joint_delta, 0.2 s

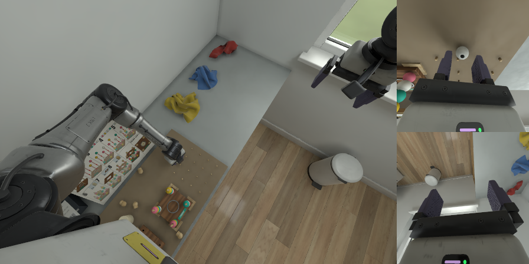R joints 97 23 -86 75 95 -98 53, 611 -109 1448, 0 0 -100, 0 100 0, 94. L joints 53 38 -124 90 43 -41 -15, 318 250 888, 1 0 -100, 98 -17 1, 43. Torso joints 745. Base. Camera 207 32 1789, 31 21 -92, 56 -83 0

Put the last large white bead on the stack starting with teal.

L498500500500497500502500 B500500500
